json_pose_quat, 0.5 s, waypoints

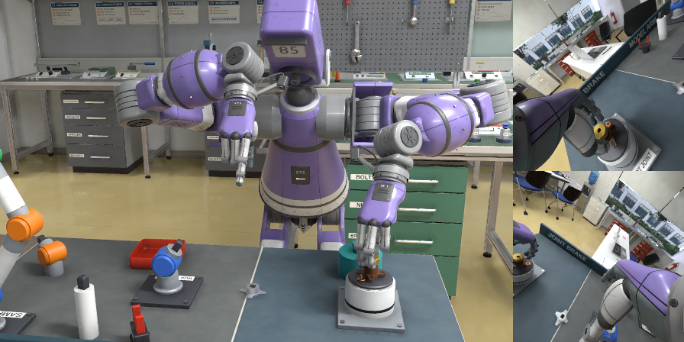R 530 -79 251, 0 0 -100, 100 0 0, 72, tips 15 -12 123, 15 105 124, 6 44 75, -10 40 66. L 591 164 114, 0 1 -100, -95 32 0, 36, tips 15 -21 124, 24 -72 126, 6 -73 126, -10 -40 66. Base. Camera 1545 90 558, -95 -14 -29, -14 99 -1
{"right": {"position": [0.530, -0.079, 0.251], "rotation": [0.000, -0.708, -0.707, -0.001], "gripper": 0.072, "thumb": [0.015, -0.012, 0.123], "index": [0.015, 0.105, 0.124], "middle": [0.006, 0.044, 0.075], "ring": [-0.010, 0.040, 0.066]}, "left": {"position": [0.591, 0.164, 0.114], "rotation": [0.001, -0.585, 0.811, 0.003], "gripper": 0.036, "thumb": [0.015, -0.021, 0.124], "index": [0.024, -0.072, 0.126], "middle": [0.006, -0.073, 0.126], "ring": [-0.010, -0.040, 0.066]}, "base": [0.000, 0.000, 0.000]}

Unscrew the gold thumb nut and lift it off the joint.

{"right": {"position": [0.530, -0.080, 0.251], "index": [0.015, 0.106, 0.124], "ring": [-0.010, 0.041, 0.066]}, "left": {"position": [0.593, 0.165, 0.113], "rotation": [0.000, -0.196, 0.981, 0.000], "gripper": 0.028, "thumb": [0.015, -0.026, 0.124], "index": [0.024, -0.066, 0.126], "middle": [0.006, -0.067, 0.126], "ring": [-0.010, -0.041, 0.066]}}
